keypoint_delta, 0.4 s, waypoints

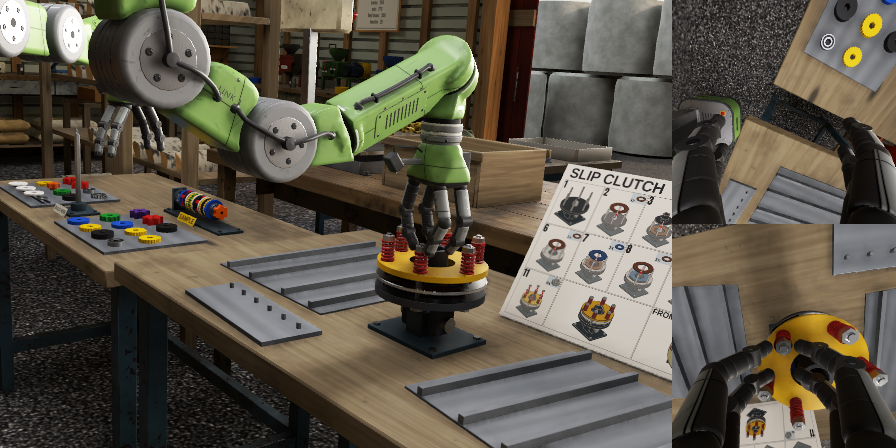R 157 261 1067, 0 100 0, -49 0 87, 23, tips 18 -20 147, 18 19 147, -18 19 147, -18 -19 147. L -427 214 1585, 0 100 0, 46 -1 89, 126, tips 19 74 147, 18 -74 147, -18 -74 146, -18 74 147. Base. Camera 1250, 1 22 98, 100 -6 0

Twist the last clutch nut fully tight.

R500501500493499510507499488t500506500i500494500m500492500r500508500 L500500500t500499501i500501500m500500500r500501499 B500500500
